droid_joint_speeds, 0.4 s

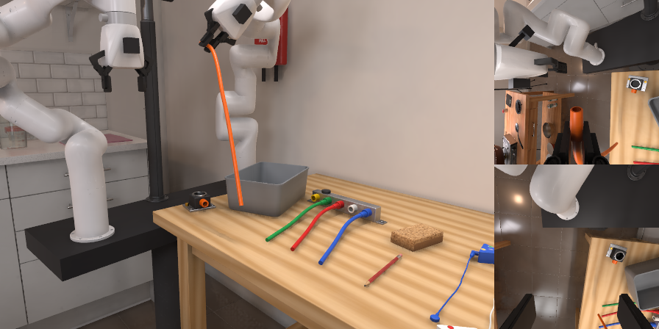R joints 55 -54 -13 119 -12 114 -138, 227 -280 362, 0 0 -100, 0 100 0, 89. L joints 35 7 2 65 41 98 -143, 350 -96 480, -31 -58 -75, 5 78 -62, 12. Camera 1137 -766 372, -68 70 -21, 72 70 0

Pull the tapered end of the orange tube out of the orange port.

[0.00, 0.00, 0.00, 0.00, 0.00, 0.00, 0.00, 0.00, 0.03, -0.17, 0.01, 0.01, -0.07, -0.23, 0.74, 1.00]
